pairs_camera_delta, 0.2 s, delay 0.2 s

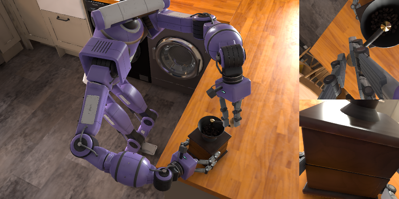R 232 210 1131, 74 -35 57, 66 52 -53, 115. L 304 74 955, 19 85 49, -46 -36 81, 14. Camera 1053, -7 -66 -74

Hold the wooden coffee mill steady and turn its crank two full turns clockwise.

R: position x=+0 y=+3 z=+4 rotation rx=-0.5 ry=-0.5 rz=-0.1 grip=-10 | L: position x=+4 y=-3 z=+5 rotation rx=-9.5 ry=-43.8 rz=-25.3
